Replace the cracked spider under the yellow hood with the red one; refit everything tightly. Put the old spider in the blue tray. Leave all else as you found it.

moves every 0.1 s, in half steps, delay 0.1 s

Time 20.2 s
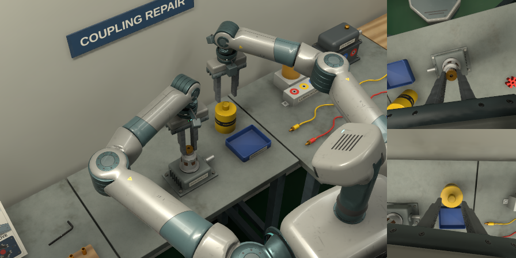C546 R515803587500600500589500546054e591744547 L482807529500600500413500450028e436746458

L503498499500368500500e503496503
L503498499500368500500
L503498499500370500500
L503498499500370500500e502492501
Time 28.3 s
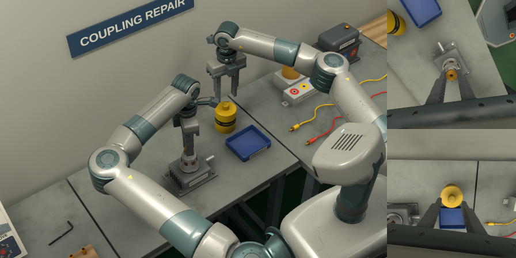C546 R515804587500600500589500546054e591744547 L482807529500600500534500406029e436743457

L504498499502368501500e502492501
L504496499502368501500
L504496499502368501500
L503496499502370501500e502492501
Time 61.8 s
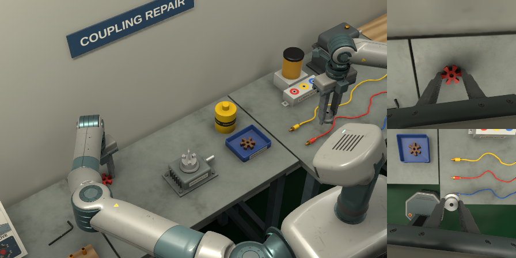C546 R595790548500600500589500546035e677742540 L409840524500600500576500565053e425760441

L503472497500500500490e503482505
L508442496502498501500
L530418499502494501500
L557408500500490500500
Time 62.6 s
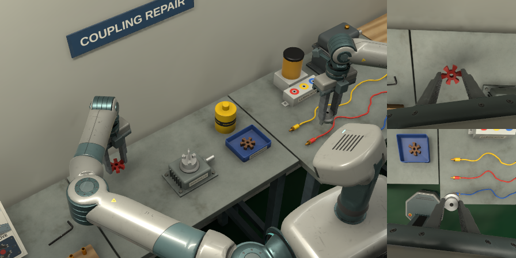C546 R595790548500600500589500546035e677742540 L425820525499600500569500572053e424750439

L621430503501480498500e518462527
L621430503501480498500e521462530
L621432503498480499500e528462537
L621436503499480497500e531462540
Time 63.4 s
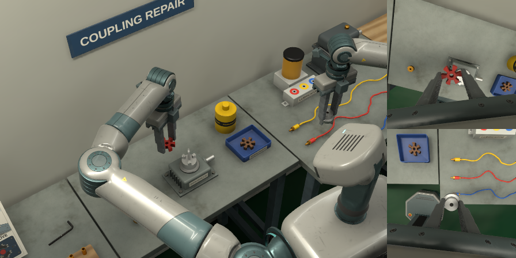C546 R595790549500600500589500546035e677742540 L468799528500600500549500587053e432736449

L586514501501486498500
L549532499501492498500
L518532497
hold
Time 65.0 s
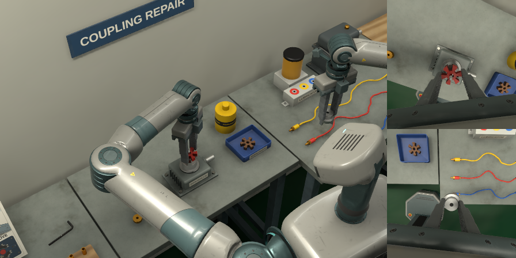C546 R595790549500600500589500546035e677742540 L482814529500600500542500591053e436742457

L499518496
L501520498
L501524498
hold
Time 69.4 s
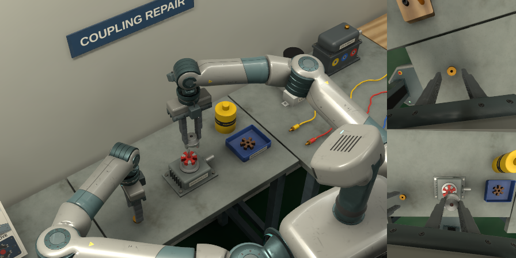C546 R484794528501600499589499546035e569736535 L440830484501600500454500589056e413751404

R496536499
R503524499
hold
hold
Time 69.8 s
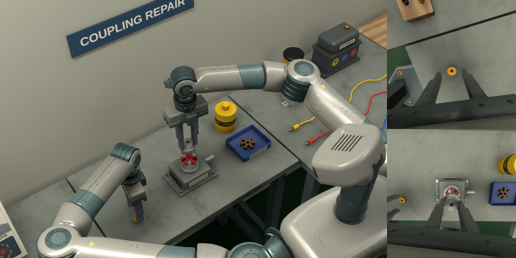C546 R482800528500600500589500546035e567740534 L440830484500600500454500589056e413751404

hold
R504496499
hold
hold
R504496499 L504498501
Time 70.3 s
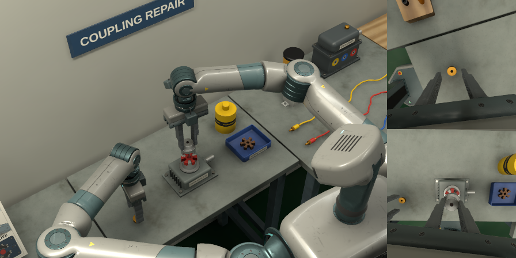C546 R482800528500600500589500546035e567740534 L440830484500600500454500589056e413751404

R508496501
hold
L504496499
hold
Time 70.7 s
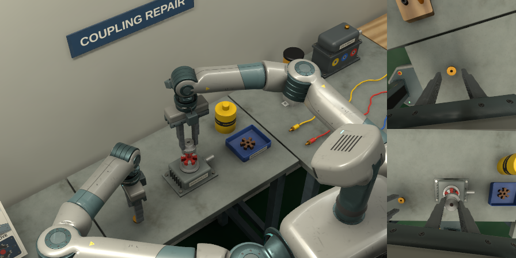C546 R483800529500600500589500546035e567740535 L440830484500600500454500589056e413751404

R503496499
hold
R503498499 L503502499500500500490
R503502499 L503514499
R503506499 L504526499
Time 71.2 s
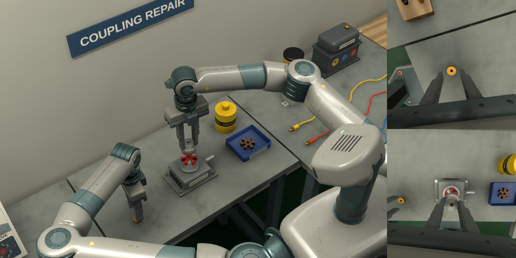C546 R483800529500600500589500546035e567740535 L440830484500600500454500589046e413751404

R503510499 L504534499e501508509
R503512499 L504536499e501512511
R503516499 L503536499e501514509
R503518499 L503532499
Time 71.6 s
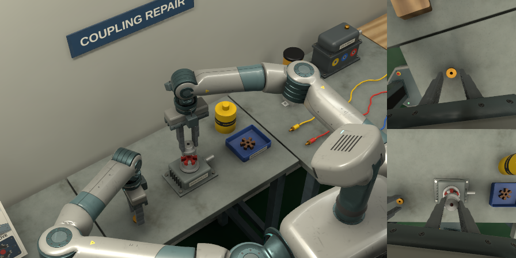C546 R482803529500600500589500546035e567742535 L441836485500600500454500589046e413753405

R503524497 L503522499
R503524499
R504520499
R504516499
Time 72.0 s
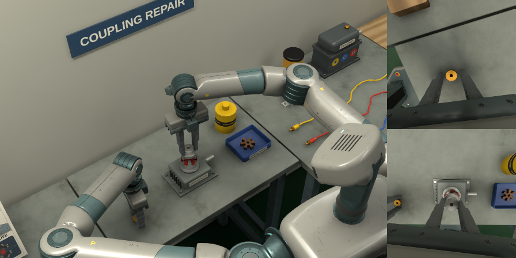C546 R482808529500600500589500546035e567744535 L441840485500600500454500589046e413755406

R504512499
R503512499
R503512499
R503512497
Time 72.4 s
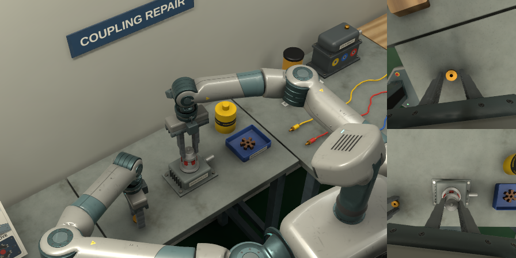C546 R482811529500600500589500546035e567746536 L441840485500600500454500589046e413755406

hold
hold
hold
R503496499
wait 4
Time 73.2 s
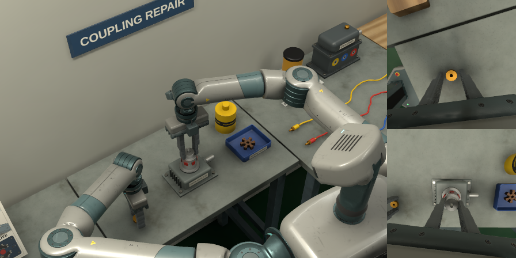C546 R482812529500600500589500546035e567747536 L441840485500600500454500589046e413755406

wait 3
R503498499500500500521 L503496499500500500460
L503496499500500500460
L503498499499500502466
hold
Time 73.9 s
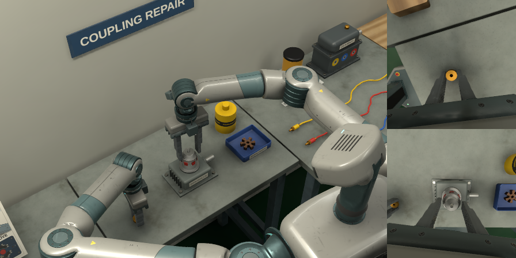C546 R482812529500600500589500546056e567747536 L441840485500600500454500589029e413755406

R504496499 L503498499
R504480499
R504456499500500500514 L503496499
R511436512 L503474499
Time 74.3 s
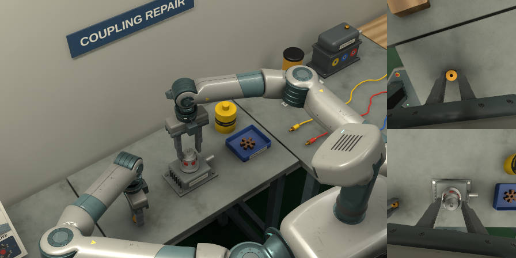C546 R482810529500600500589500546056e567746536 L441840485500600500454500589029e413755406

R521428530 L506448502
R540444562 L520420517
R557468589 L537408534500500500500
R568492605 L557406557
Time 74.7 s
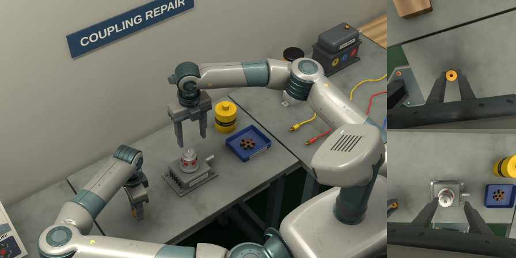C546 R486800535500600500589500546070e570740537 L442831486500600500454500589029e413752406

R570502612 L571412570e523456588
R568504611 L580418577e532456601
R567502609 L583420580e537456603
R567502609 L583422578e544460603
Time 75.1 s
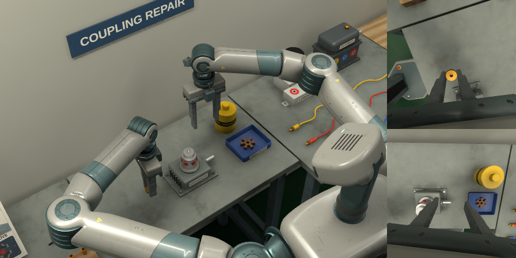C546 R498800556500600499589500546070e580741542 L454816499500600500454500589029e417744420

R569502609 L583422580e549458601
R571504610 L584428583e557456601
R569504609 L589434587
R556514590 L589452587
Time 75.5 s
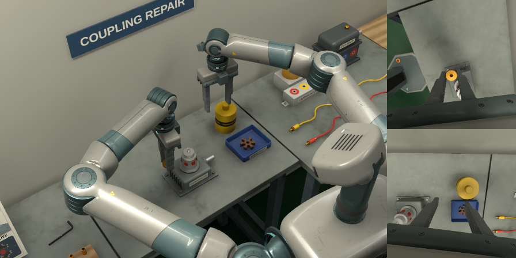C546 R509801576500600499589500546070e588742546 L468803514500600499454500589029e425736438

R542526565 L588474584
R525526534 L565504564
L542528539
L518532515
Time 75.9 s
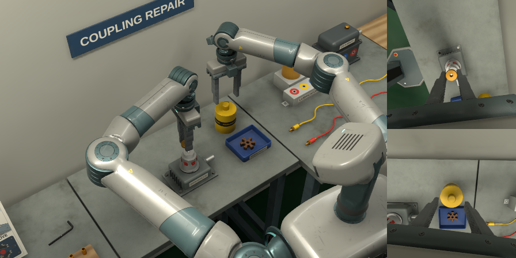C546 R515805587500600499589500546070e590744547 L481799527500600499454501589029e436733455

hold
L501504498
hold
hold
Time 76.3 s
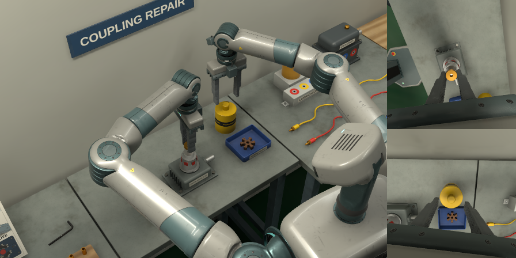C546 R515805587500600500589500546070e591744547 L483803529500600500454500589029e437735457

hold
hold
R501498496
R499498496 L499498496
R499498496
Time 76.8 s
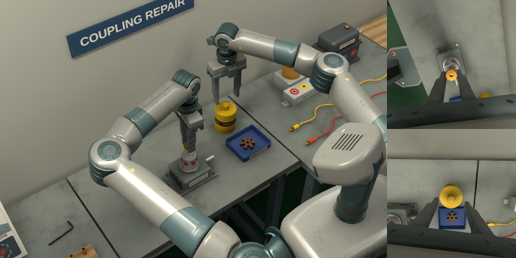C546 R515805587500600500589500546070e591744547 L483803529500600500454500589029e437735457

hold
hold
hold
L503504499500496500500
L503508499500494500500
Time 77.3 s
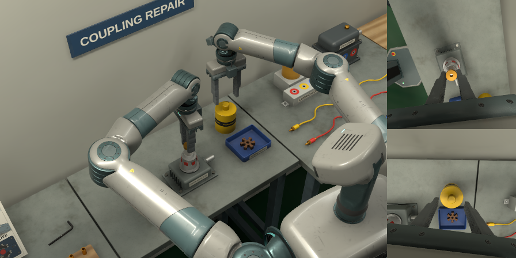C546 R515805587500600500589500546070e590744547 L482803529500600500454500589029e437735457

L503512499
L503512499
L503514499
L503512499500508500500
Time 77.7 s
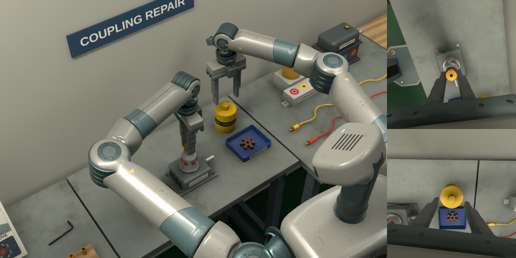C546 R515805587500600500589500546070e590744547 L482805529500600500452500587029e437736457

L503508499500544500500
L501504498500586500500e499512502
L501504498500618500500
L501504498500628500500
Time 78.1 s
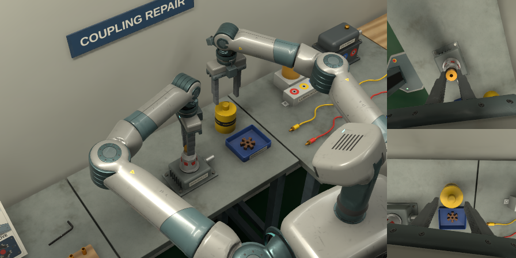C546 R515805587500600500589500546070e590744547 L483807529500600500472500596029e437738457

L501504498500632500500e499514502
L500504500500632500500
L500504500500632500500
L500504500500632500500
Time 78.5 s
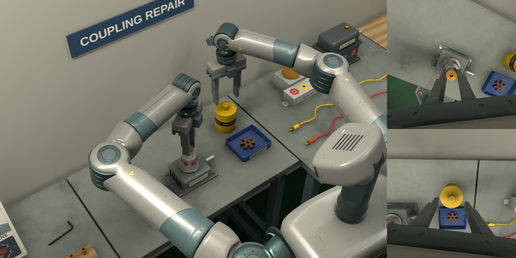C546 R515805587500600500589500546070e590744547 L483807529500600500548500587029e437739457

L502504501500632500500e499514502
L502504501500632500500
L502504501500632500500
L502504501500632500500e503514505
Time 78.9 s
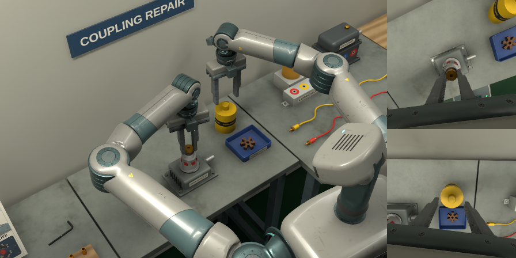C546 R515805587500600500589500546070e590744547 L482807529500600500596500526029e436741457

L502504501500632500500
L502504501500632500500
L504504501500632500500e503512505
L504504501500632500500
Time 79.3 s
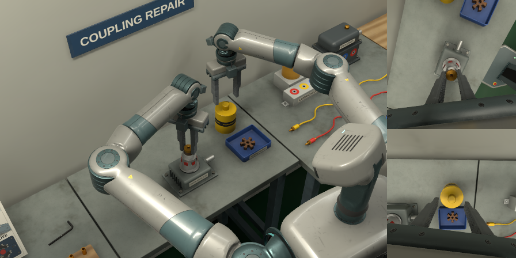C546 R515805587500600500589500546070e590744547 L482807529500600500586500449029e436743457

L504504501500632500500
L504504499500632500500
L504504499500632500500e501510503
L504504499500632500500
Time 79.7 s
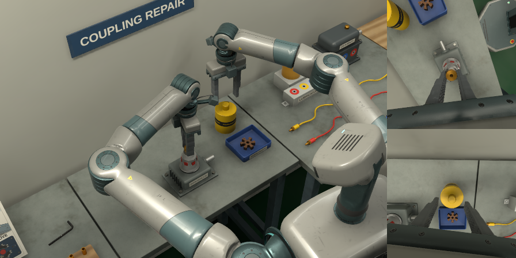C546 R515805587500600500589500546070e590744547 L482807529500600500533500406029e436745458

L504504499500632500500
L504504499500634500500
L504504499500634500500e501510503
L504504499500632500500
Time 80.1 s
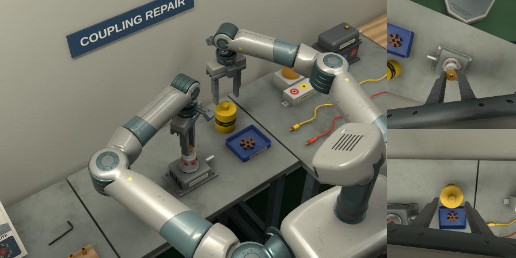C546 R515805587500600500589500546070e590744547 L482807529500600500447500415029e436746458

L505504497500632500500
L503504497500632500500
L503504497500632500500e501508503
L503504497500624500500
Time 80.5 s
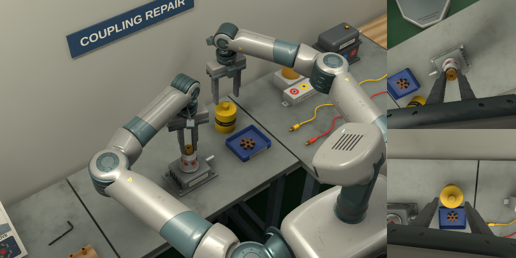C546 R515805587500600500589500546070e590744547 L482807529500600500402500479029e436747458

L503504497500588500500
L503504497500546500500
hold
hold
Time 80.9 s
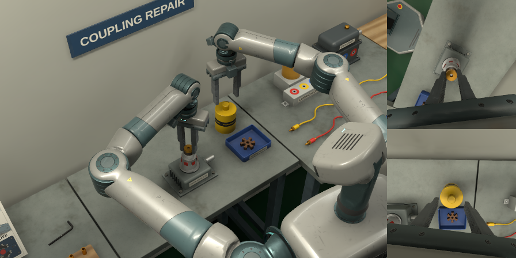C546 R515805587500600500589500546070e590744547 L482807529500600500407500536029e436747458

hold
L501498498
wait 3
L501498498500500500510
L501498498500500500508
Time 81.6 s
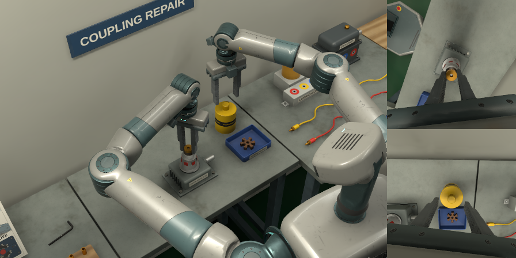C546 R515805587500600500589500546070e590744547 L482807529500600500407500537029e436747458

L503498499500496500500
L503500499499464502500
L503502497499422502500
L503502497500388500500
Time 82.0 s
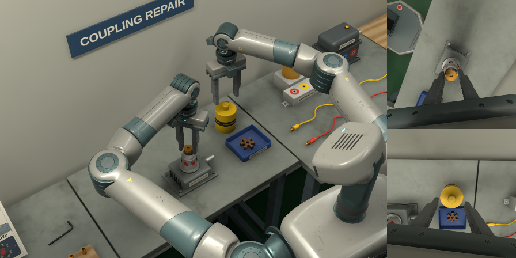C546 R515805587500600500589500546070e590744547 L482807529500600500406500535037e436747458

L503500499500374500500e503498503
L501498498502370501500
L501498498500370500500
L501498496500370500500e500496500
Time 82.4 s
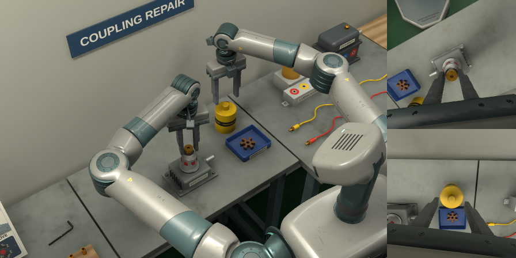C546 R515805587500600500589500546070e590744547 L482807529500600500408500461037e436747458

L501498498500370500500
L501498498500368500500
L503498499500368500500e503496503
L503498499500370500500
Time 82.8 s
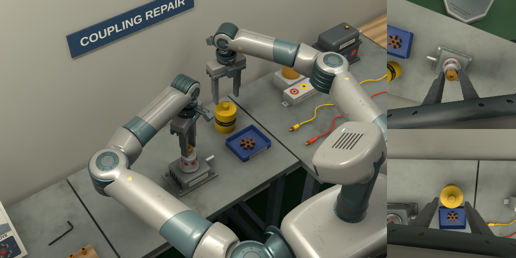C546 R515805587500600500589500546070e590744547 L482807529500600500463500407037e436746458

L503496499500370500500
L503496499500370500500e503496503
L503496499500370500500
L501498498500370500500
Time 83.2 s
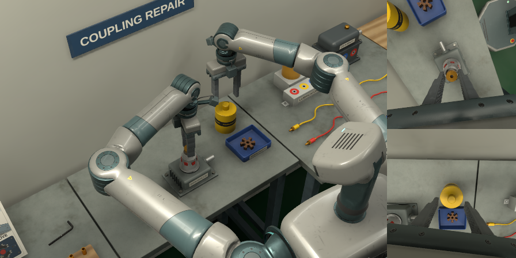C546 R515805587500600500589500546070e590744547 L482807529500600500541500409037e436745458

L501498498500370500500e502492501
L501498498500368500500
L501496498500368500500
L503498497500370500500
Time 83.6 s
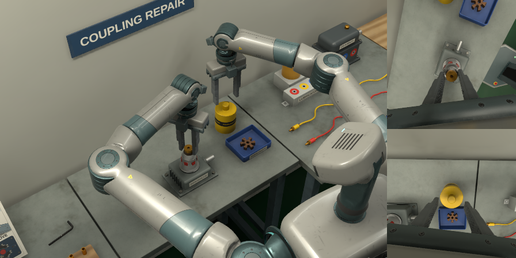C546 R515805587500600500589500546070e590744547 L482807529500600500594500466037e436743457

L503498497500370500500e503494503
L503498499500370500500
L503498499500370500500
L503498499500370500500e505490504
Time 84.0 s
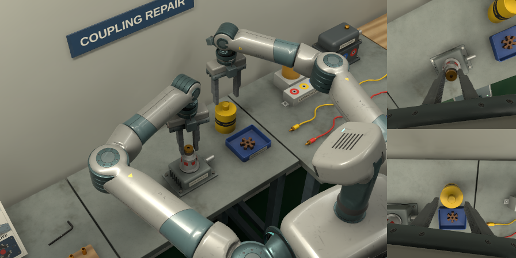C546 R515805587500600500589500546070e590744547 L482807529500600500590500544037e436742457

L501498498500370500500
L501496498500368500500
L501496498500368500500
L503496499502370501500e502492501
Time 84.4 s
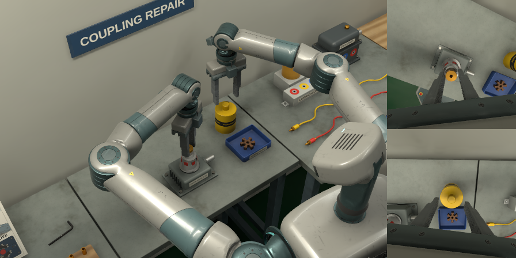C546 R515805587500600500589500546070e590744547 L482807529500600500531500595037e437740457

L503498499502372501500
L503498499502406501500
L501498496500448500500
hold
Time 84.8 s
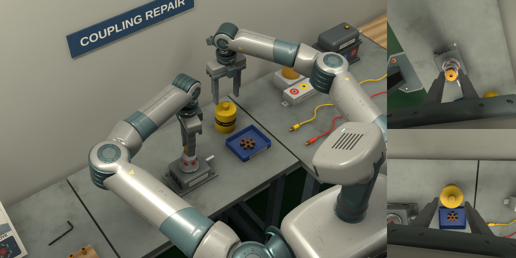C546 R515805587500600500589500546070e590744547 L482807529499600500464500593037e437739457

L501498498500496500463
hold
hold
hold
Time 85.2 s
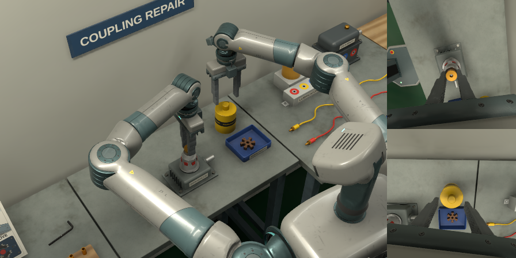C546 R515805587500600500589500546070e590744547 L482807529500600500451500587028e437738457

L503498499500504500500
L503498499500536500500
L503498499500580500500e501506503
L503498499500614500500
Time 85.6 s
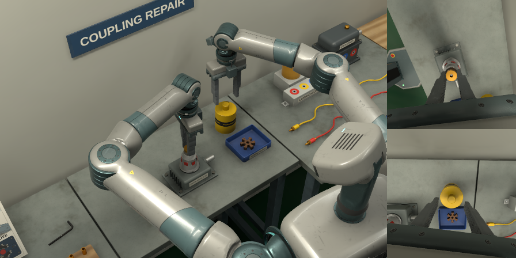C546 R515805587500600500589500546070e590744547 L482807529500600500462500592028e437739457

L503498499500628500500
L503498499500630500500
L503498499500630500500e503510505
L503498499500630500500
